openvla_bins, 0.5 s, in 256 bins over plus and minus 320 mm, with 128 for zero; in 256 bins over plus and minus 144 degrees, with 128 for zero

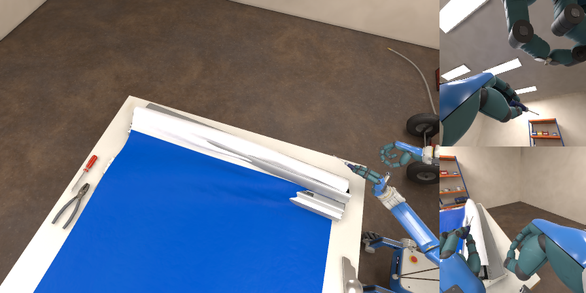R 625 59 1113, -66 58 48, -35 -80 48, 0, tips 18 37 106, 19 53 107, 6 44 68. L 508 86 1074, -86 -48 18, 13 13 98, 8, tips 15 -35 124, 23 -59 125, 6 -57 125. Base. Camera 1161, 4 -52 -85

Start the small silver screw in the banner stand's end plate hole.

128 128 128 128 128 128 0 128 128 128 128 128 128 128 128 128 128 129 127 128 128 128 0 128 128 128 128 128 128 128 128 128 128 128 128
